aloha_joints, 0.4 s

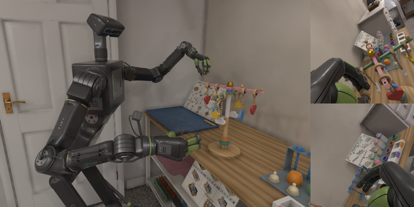R joints -16 39 31 115 93 -34 51, 461 -371 1100, 57 82 0, 82 -57 -8, 30, tips 15 24 125, 24 69 126, 6 69 125, -10 40 66, -22 39 59. L joints 72 51 -31 90 88 -79 -6, 555 258 1231, 19 -26 -94, -75 58 -32, 8, tips 14 -36 124, 24 -56 124, 7 -61 125, -10 -43 56, -22 -42 51. Torso joints 475. Base. Camera 421 -1015 1383, -12 96 -27, 99 12 0
[1.256, 0.891, -0.547, 1.563, 1.535, -1.379, -0.109, 0.09, 0.014, -0.036, 0.124, 0.024, -0.056, 0.124, 0.007, -0.061, 0.125, -0.010, -0.043, 0.056, -0.022, -0.042, 0.051, -0.286, 0.677, 0.542, 2.002, 1.619, -0.599, 0.883, 0.31, 0.015, 0.024, 0.125, 0.024, 0.069, 0.126, 0.006, 0.069, 0.125, -0.010, 0.040, 0.066, -0.022, 0.039, 0.059, 0.475, 0.000, 0.000, 0.000]

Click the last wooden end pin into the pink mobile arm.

[1.502, 0.677, -0.817, 1.560, 1.258, -1.628, -0.005, 0.00, 0.016, -0.055, 0.117, 0.023, -0.051, 0.123, 0.005, -0.047, 0.119, -0.010, -0.043, 0.056, -0.022, -0.042, 0.051, -0.288, 0.677, 0.544, 2.006, 1.618, -0.599, 0.885, 0.32, 0.015, 0.025, 0.125, 0.024, 0.070, 0.125, 0.006, 0.069, 0.125, -0.010, 0.040, 0.065, -0.022, 0.039, 0.060, 0.475, 0.000, 0.000, 0.000]
